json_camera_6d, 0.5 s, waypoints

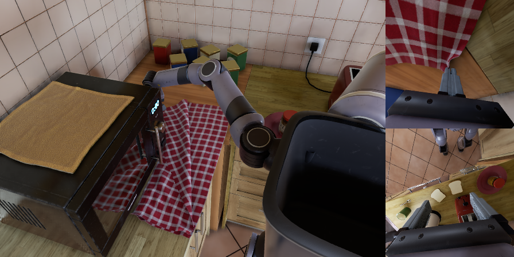R 648 -119 743, 2 72 69, -90 -29 33, 94. L -187 -92 1257, -13 46 88, -92 27 -28, 2. Camera 844, -2 -72 -69
{"right": {"position": [0.648, -0.119, 0.743], "rotation": [-0.437, 0.631, -0.641, -0.899, -0.292, 0.326], "gripper": 0.094}, "left": {"position": [-0.187, -0.092, 1.257], "rotation": [0.362, 0.849, -0.384, -0.922, 0.267, -0.279], "gripper": 0.002}}

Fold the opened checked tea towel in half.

{"right": {"position": [0.648, -0.119, 0.743], "rotation": [-0.437, 0.630, -0.641, -0.899, -0.292, 0.326], "gripper": 0.094}, "left": {"position": [-0.115, -0.151, 1.213], "rotation": [0.218, 0.877, -0.428, -0.973, 0.161, -0.165], "gripper": 0.000}}
